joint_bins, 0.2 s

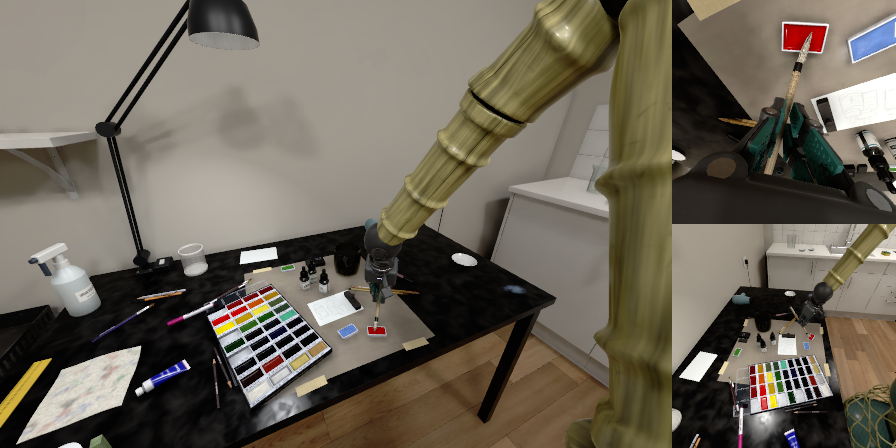R joints 159 14 0 129 -65 -24 85, 629 -331 82, 29 -19 -94, 55 83 0, 10. Torso joints 429. Base. Camera 137 -30 561, 86 -29 -42, -32 -95 0

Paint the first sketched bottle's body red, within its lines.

130 131 123 129 126 129 124 0 127 128 128 128
